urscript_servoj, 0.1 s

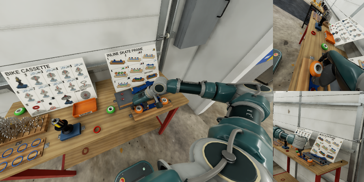R joints 63 75 -78 124 92 -48 -27, 404 -167 56, 0 0 -100, 37 93 0, 34, tips 15 13 124, 15 81 125, 6 45 63, -10 43 56, -22 42 51. Torso joints 698. Base. Head -23 48. Camera 125 -35 567, 62 -26 -74, -39 -92 0
servoj([1.0913, 1.3170, -1.3614, 2.1607, 1.5994, -0.8305, -0.4628])
rq_move(163)
set_thumb([0.015, 0.013, 0.124])
set_index([0.015, 0.081, 0.125])
set_middle([0.006, 0.045, 0.063])
set_ring([-0.010, 0.043, 0.056])
set_little([-0.022, 0.042, 0.051])
set_torso([0.698])
set_base([0.000, 0.000, 0.0000])
set_head([-0.3956, 0.8349])

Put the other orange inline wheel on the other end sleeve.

servoj([1.0696, 1.3108, -1.3727, 2.1502, 1.5813, -0.8072, -0.4712])
rq_move(205)
set_thumb([0.016, 0.029, 0.122])
set_index([0.016, 0.066, 0.123])
set_little([-0.022, 0.041, 0.051])
set_head([-0.3935, 0.8347])
